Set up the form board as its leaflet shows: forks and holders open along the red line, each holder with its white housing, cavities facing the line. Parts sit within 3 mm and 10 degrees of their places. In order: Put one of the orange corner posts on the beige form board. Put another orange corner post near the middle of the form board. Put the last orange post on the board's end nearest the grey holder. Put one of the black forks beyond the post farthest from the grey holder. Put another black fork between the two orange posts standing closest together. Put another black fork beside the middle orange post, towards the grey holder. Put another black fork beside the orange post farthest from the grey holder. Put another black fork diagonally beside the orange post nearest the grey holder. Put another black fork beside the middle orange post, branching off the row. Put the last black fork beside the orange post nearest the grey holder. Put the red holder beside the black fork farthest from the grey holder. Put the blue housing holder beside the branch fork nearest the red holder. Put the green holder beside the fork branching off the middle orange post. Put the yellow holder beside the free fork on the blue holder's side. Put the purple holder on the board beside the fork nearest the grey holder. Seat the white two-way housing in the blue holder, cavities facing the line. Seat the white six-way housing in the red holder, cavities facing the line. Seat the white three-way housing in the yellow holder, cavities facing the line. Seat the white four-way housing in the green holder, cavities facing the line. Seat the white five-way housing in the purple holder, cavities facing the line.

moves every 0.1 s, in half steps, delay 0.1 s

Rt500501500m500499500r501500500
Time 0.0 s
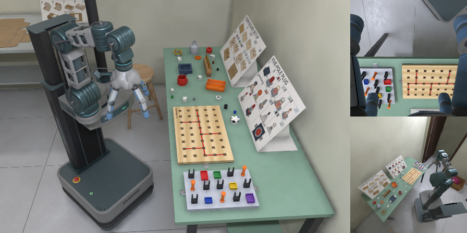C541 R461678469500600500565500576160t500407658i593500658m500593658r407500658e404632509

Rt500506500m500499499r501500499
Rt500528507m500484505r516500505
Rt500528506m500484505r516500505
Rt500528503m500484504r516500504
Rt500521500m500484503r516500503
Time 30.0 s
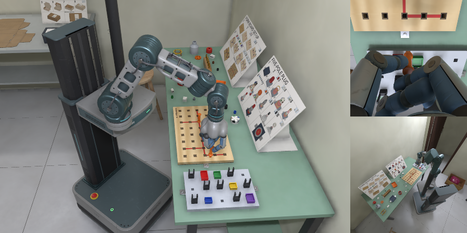C541 R542726462500600499576499435008t500486658i485500630m500513659r523500597e480627476

R487558553
R494556525
R497544509
R499522502
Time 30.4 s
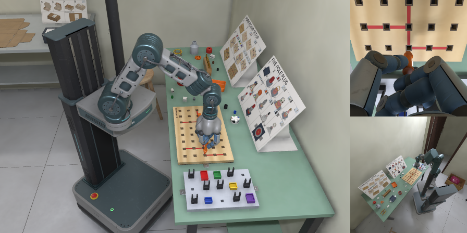C541 R539738475500600499576500435008t500486658i485500630m500513659r523500597e482629480

R500506500
hold
hold
R501500498
R503500499
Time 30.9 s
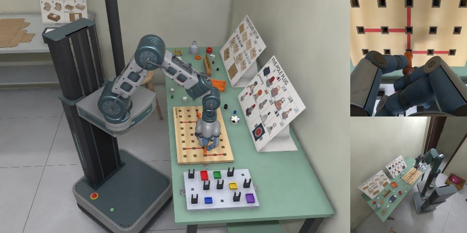C541 R539740475500600500576500435008t500486658i485500630m500513659r523500597e483630480

R503502499
R503506499
R500508500
R500508500
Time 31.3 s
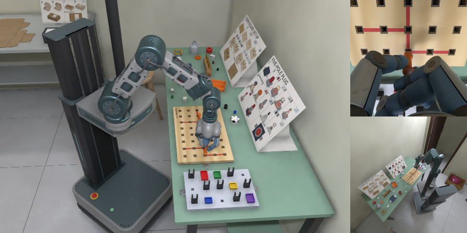C541 R540741475500600500576500435008t500486658i485500629m500513659r523500597e484630480

R500506500
R500502500
hold
hold
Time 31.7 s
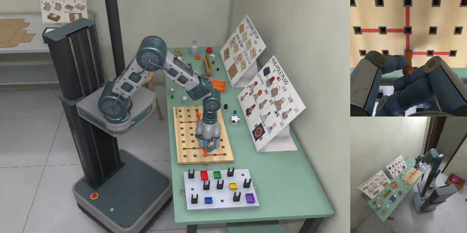C541 R540742475500600500576500435008t500486658i485500630m500513659r523500597e485631480

R498504499
R498510499
R499512502
R499512502
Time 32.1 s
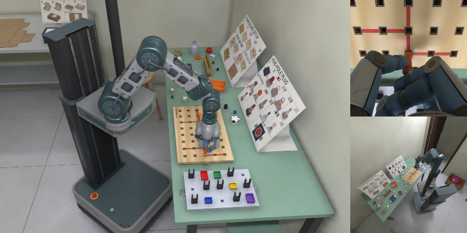C541 R539743475500600500576500435008t500486658i485500630m500513659r523500597e485631480

hold
hold
hold
Rt500491498m500506500
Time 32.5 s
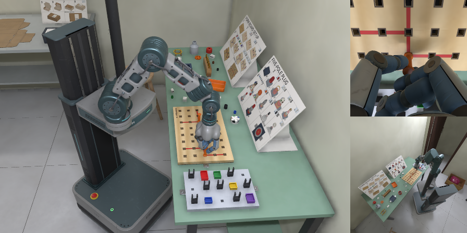C541 R539745475500600500576500435008t500486658i485500629m500513659r523500597e486631480

hold
Rt500491498m500506500
Rt500488501m500506500
Rt500493502m500506500
